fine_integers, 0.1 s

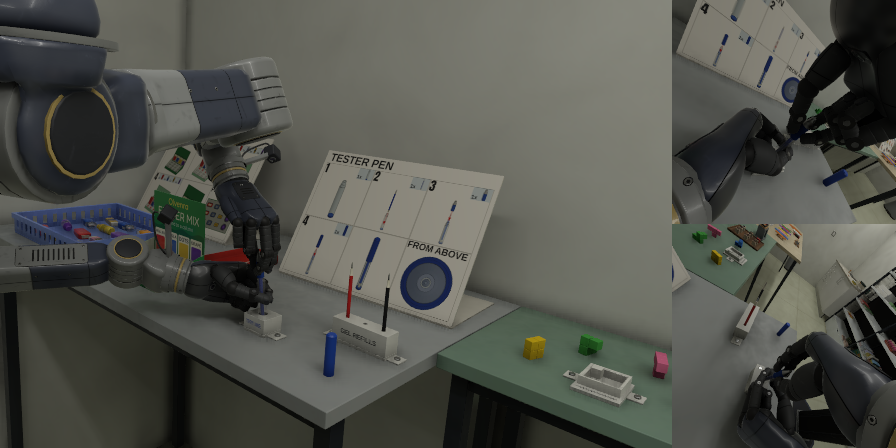R 519 5 973, 4 -7 -100, -17 -98 6, 4, tips 14 36 124, 25 55 125, 6 55 126, -10 42 56, -22 42 51. L 522 -10 918, 10 -96 -26, -99 -11 0, 0, tips 18 -44 121, 18 -48 122, 7 -45 62, -10 -43 55, -22 -42 51. Base. Camera -91 -660 1248, 75 63 -22, 65 -75 8
51937,543,97298,30669,-2605,705,424,1430,3576,12423,2467,5471,12544,553,5529,12560,-1045,4248,5584,-2194,4170,5060,52199,-1046,91769,14881,-13370,11395,0,1755,-4359,12134,1767,-4849,12232,658,-4513,6233,-1011,-4330,5550,-2193,-4188,5083,0,0,0

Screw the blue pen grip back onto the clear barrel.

51953,631,97335,30699,-2355,702,980,1536,3234,12421,2463,5817,12542,553,5873,12561,-1067,4272,5558,-2153,4169,5054,52554,228,91678,15004,-13267,11503,0,2055,-7219,10473,2374,-2119,10453,657,-4516,6224,-1024,-4361,5524,-2134,-4122,5096,1,-2,2
